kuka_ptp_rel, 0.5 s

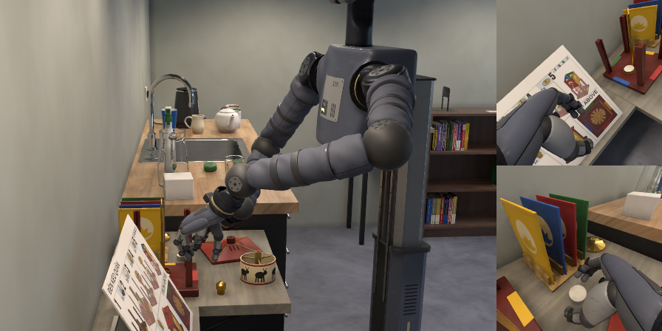R joints 23 33 -73 94 -19 -88 158, 482 -216 45, 58 8 -81, 26 -96 9, 52, tips 15 13 124, 24 80 125, 6 80 125, -10 40 66, -22 39 59. L joints 66 65 -89 103 74 -34 14, 521 251 203, -7 -12 -99, -87 50 0, 44, tips 15 -17 124, 23 -76 126, 6 -77 126, -10 -40 66, -22 -39 59. Torso joints 881. Base. Camera 771 1583 735, -25 -94 -23, -97 26 1

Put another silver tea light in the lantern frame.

R: PTP_REL {A1 -1.63, A2 -0.94, A3 2.23, A4 -4.32, A5 -1.58, A6 4.10, A7 0.02}
R: GRIP(46.6)
R: SET_thumb({thumb_x -0.1, thumb_y 4.4, thumb_z 0.0})
R: SET_index({index_x 0.0, index_y -3.3, index_z 0.0})
R: SET_middle({middle_x 0.0, middle_y -3.9, middle_z 0.0})
L: PTP_REL {A1 -0.07, A2 0.00, A3 -0.02, A4 -0.06, A5 0.02, A6 0.11, A7 -0.07}
L: GRIP(43.6)
